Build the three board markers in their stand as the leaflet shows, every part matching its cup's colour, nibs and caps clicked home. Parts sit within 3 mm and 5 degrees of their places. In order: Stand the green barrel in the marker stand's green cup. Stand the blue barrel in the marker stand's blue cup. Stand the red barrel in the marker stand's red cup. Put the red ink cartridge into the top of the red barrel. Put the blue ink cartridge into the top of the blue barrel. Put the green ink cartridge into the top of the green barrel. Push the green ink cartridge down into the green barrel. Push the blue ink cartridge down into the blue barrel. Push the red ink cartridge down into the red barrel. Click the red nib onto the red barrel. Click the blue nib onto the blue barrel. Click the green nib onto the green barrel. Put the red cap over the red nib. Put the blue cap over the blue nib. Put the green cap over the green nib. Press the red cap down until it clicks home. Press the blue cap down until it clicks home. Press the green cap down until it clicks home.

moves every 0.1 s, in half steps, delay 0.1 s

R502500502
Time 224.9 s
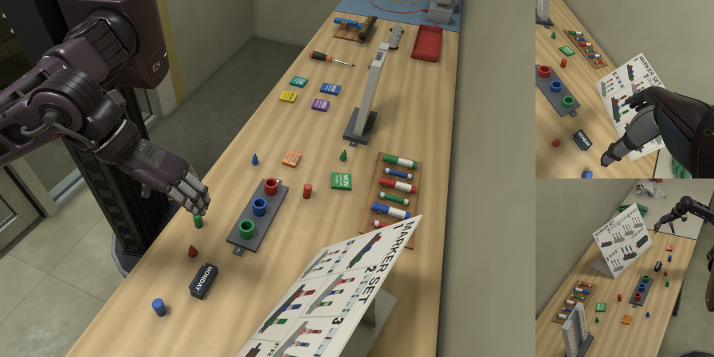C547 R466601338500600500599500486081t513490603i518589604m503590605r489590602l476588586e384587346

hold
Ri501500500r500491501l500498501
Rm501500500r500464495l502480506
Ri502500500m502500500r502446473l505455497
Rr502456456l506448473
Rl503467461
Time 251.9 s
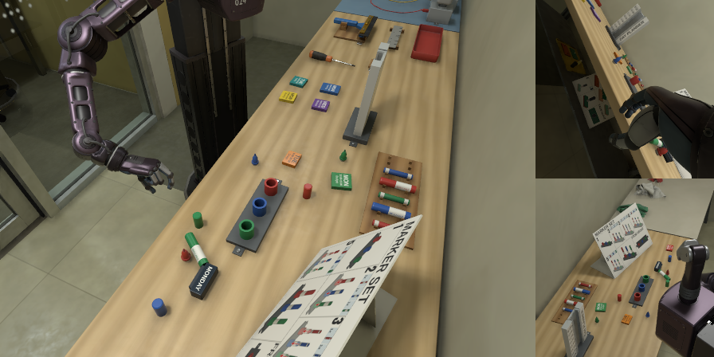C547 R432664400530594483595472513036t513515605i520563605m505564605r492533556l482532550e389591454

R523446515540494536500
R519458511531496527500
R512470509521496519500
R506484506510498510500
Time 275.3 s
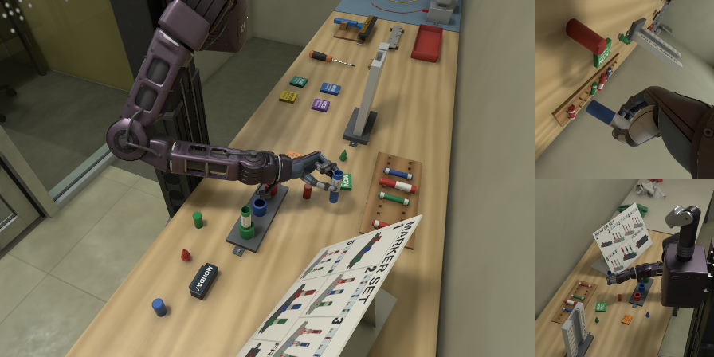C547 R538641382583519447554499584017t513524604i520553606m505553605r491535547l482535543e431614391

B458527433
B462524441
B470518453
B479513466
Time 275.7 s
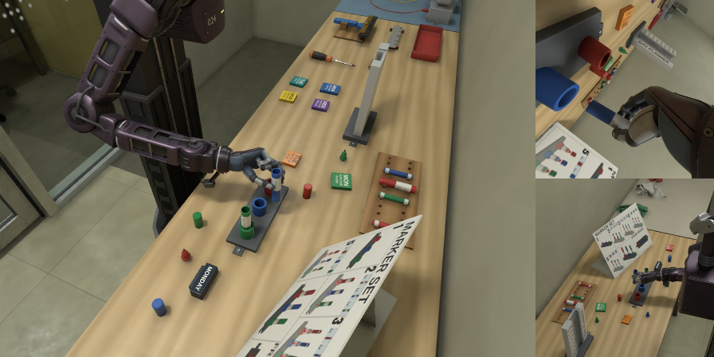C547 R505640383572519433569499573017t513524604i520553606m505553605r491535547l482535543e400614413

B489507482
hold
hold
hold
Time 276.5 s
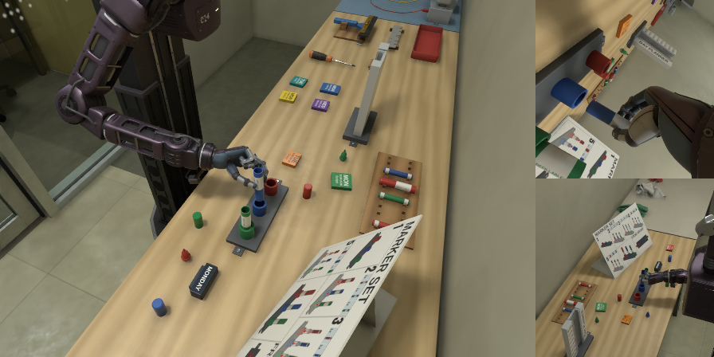C547 R498641384568519429572499569017t513524604i520553606m505553605r491535547l482535543e391614421

R504504500
R504506500502500502500
R504512502
R504516500504500504500
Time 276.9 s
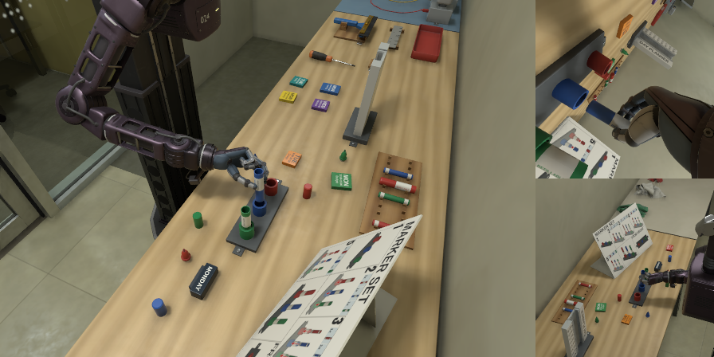C547 R498641383568520430572499569017t513524604i520553606m505553605r491535547l482535543e392615421

R502522500
R502524500
R502530502
R502534502
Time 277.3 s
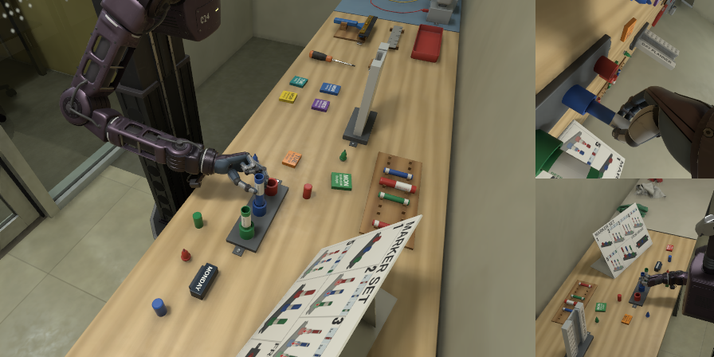C547 R498646383568522430572498569017t513524604i520553606m505553605r491535547l482535543e393616422

R502534502
R502532502
R502522500
R502516502
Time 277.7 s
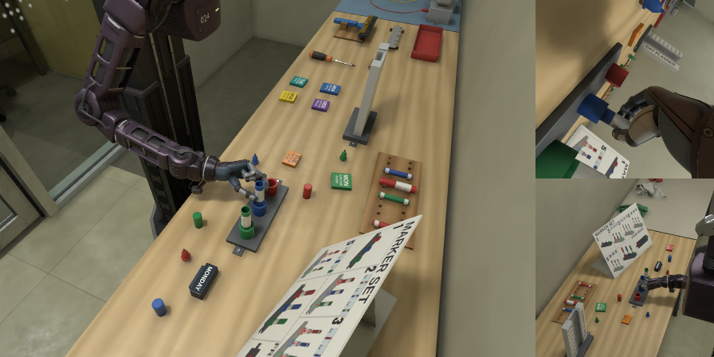C547 R498652383568522430572498569017t513524604i520553606m505553605r491535547l482535543e397620428

hold
R502502502
hold
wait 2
Rt500509498i499495499m500496499r500501500
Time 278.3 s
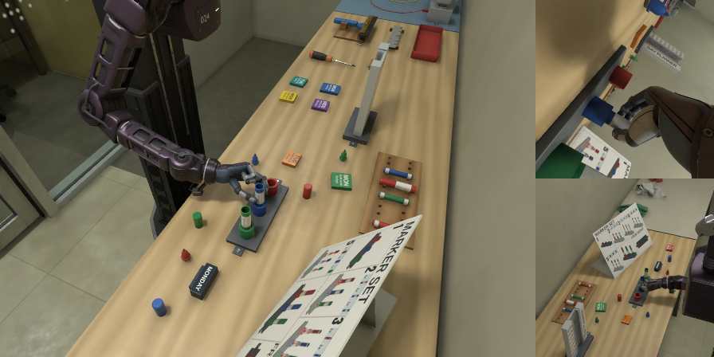C547 R498653383568522430572498569017t513524604i520553606m505553605r491535547l482535543e398622429

Rt500503500i500498500m500499500
Rt500499500i500501500m500501500r500499500
Rt500497500i500503500m500503500r500499500
Rt500495500i500505500m500505500
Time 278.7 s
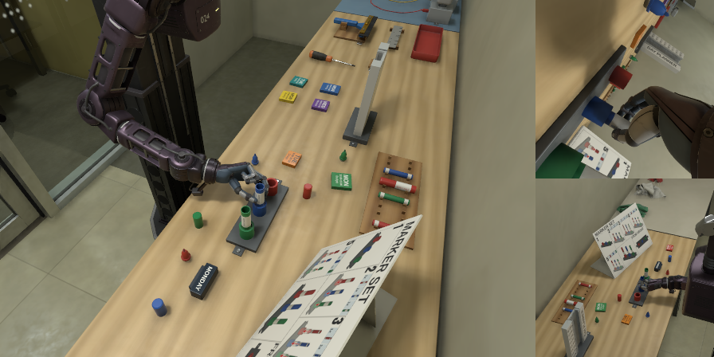C547 R498653383568522430572498569019t513522605i520554606m505554606r491535547l482535543e398622429

Rt500490500i500511500m500510500r500500503l500500502
Rt500494500i500509500r500499503l500499503
Rm500505500r500499506l501498505
Rl500499503
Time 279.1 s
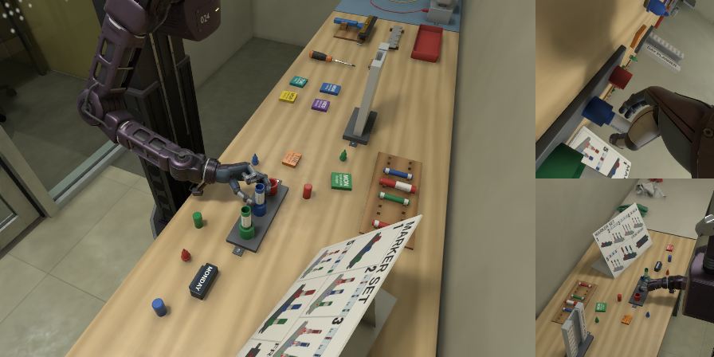C547 R498653383568522430572498569037t513514605i520564606m505564606r492534550l482534545e398622429

Ri500500499r500499503l500500503
Rr500500502l500500501
Rl500500501
Rl500500501
R498496504r500500501
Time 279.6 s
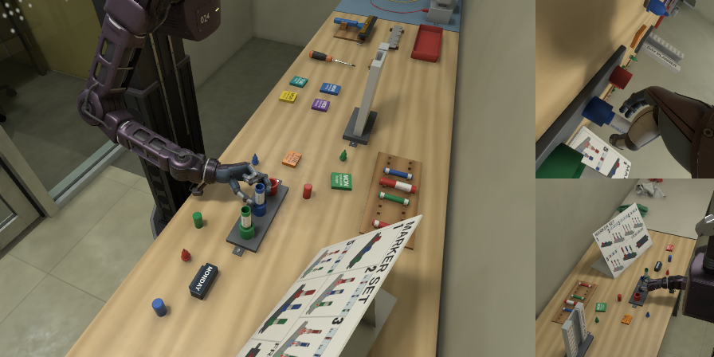C547 R498653383568522430572498569037t513514604i520564605m505564606r492533554l482533549e398622429

R494492508
R487484521502498500500l501499501
R483478533504496500500t500501500m500499499
R498468548514490499500i500499500
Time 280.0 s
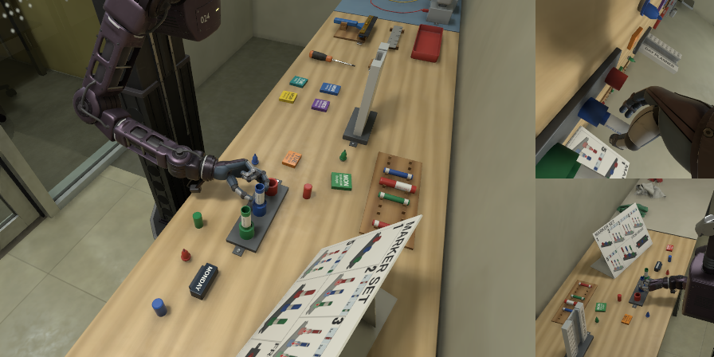C547 R496651386569522431571498570037t513514604i520564605m505564606r492533555l482533550e396620430

R523466557526484501500
R555464566542474502500
R577468567552466504500
R587470566556462504500
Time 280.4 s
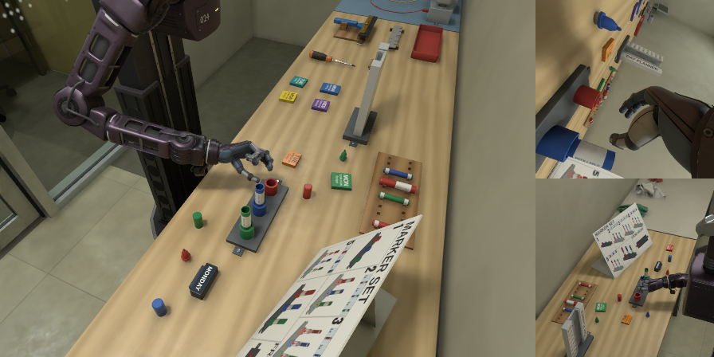C547 R502645397576535445563483576036t513515604i520563605m505563605r492533555l482533550e392614418

R583472560552464504500
R564478549540472502500
R546482534528480503500
R525490519516490501500
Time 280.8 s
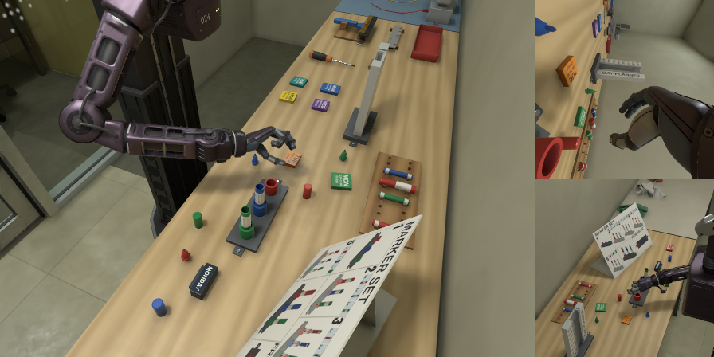C547 R516641409583550475547460579036t513515604i520563605m505563605r492533555l482533550e405610398

hold
hold
hold
B501500501
B505497508
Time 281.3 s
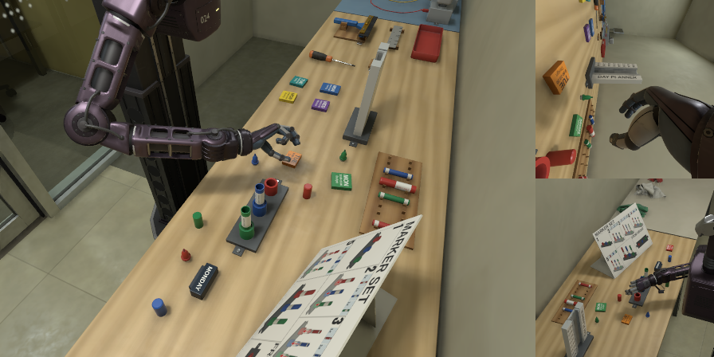C547 R518640410584551480545456578036t513515604i520563605m505563605r492533555l482533550e408610396

B514492522
B525487538
B535482553
B543479564
